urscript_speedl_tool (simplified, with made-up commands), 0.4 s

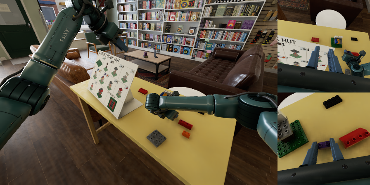R 184 426 444, 60 68 41, 56 0 -83, 31. L -69 109 524, 51 71 49, 68 1 -73, 22. Base. Camera 451, 0 55 84, 100 0 0

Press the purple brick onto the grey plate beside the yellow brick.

right: speedl(in_tool([0.013, -0.001, -0.014, 0.01, 0.00, -0.01]), a=5)
right: rq_move(255)
left: speedl(in_tool([0.000, 0.000, 0.000, 0.00, 0.00, 0.00]), a=5)
left: rq_move(203)
set_base([0.000, 0.000, 0.000])
